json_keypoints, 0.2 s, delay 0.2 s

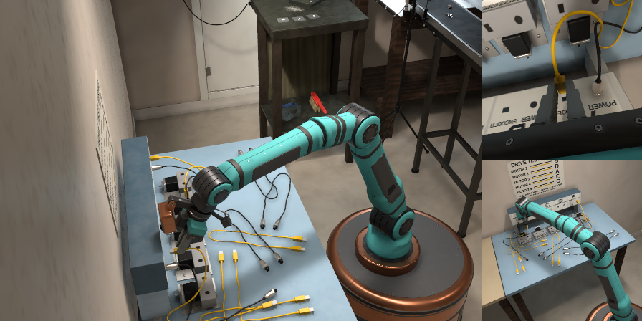R 933 246 165, 47 -4 -88, 9 100 1, 14. Base. Camera 1072 1379 1283, -23 -77 -59, -95 31 -4
{"arm": {"points": [876.6, 250.6, 270.7, 931.2, 229.5, 164.5, 934.2, 263.0, 164.8]}, "base": [0.0, 0.0, 0.000]}

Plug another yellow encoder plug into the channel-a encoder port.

{"arm": {"points": [880.3, 249.4, 269.7, 935.9, 235.2, 163.8, 937.8, 255.5, 164.0]}, "base": [0.1, 0.0, 0.000]}
